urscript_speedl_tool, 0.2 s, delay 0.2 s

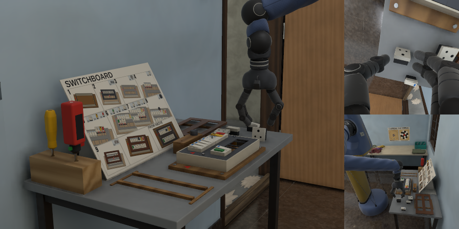R 289 390 1536, 5 100 8, -94 2 33, 52, tips 0 -38 177, 15 36 178, -15 37 178. Camera 467, 0 23 97, 100 2 0

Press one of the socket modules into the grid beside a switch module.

speedl(in_tool([0.001, 0.002, 0.000, 0.00, 0.00, 0.00]), a=5)
rq_move(168)
set_thumb([0.000, 0.000, 0.000])
set_index([0.000, 0.000, 0.000])
set_middle([0.000, 0.000, 0.000])
